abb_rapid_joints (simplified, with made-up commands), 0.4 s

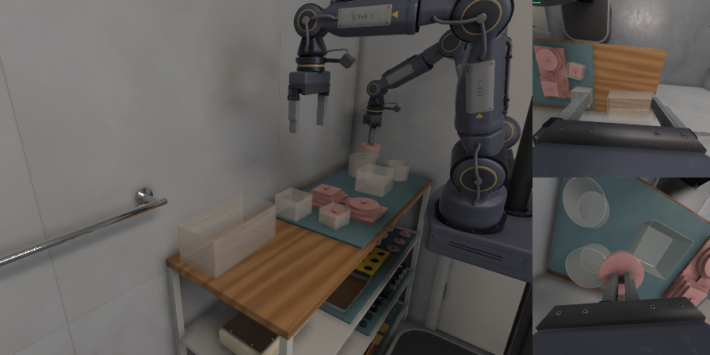R joints -8 32 -21 87 -10 59 -36, 509 -300 198, 0 0 -100, -50 87 0, 11. L joints 11 7 -2 80 -19 89 -14, 405 398 387, 0 0 -100, 0 100 0, 110. Torso joints 575. Base. Camera -11 1080 534, 59 -73 -34, -78 -63 0
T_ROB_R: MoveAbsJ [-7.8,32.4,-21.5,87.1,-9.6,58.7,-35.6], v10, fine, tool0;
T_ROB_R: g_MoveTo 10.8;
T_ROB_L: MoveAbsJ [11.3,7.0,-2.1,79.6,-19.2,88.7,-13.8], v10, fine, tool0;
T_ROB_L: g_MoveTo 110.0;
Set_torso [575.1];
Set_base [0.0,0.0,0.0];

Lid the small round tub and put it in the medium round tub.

T_ROB_R: MoveAbsJ [-4.6,28.3,-23.8,94.6,-10.0,53.9,-35.4], v150, fine, tool0;
T_ROB_R: g_MoveTo 0.0;
T_ROB_L: MoveAbsJ [11.3,7.1,-2.1,79.6,-19.2,88.6,-13.7], v10, fine, tool0;
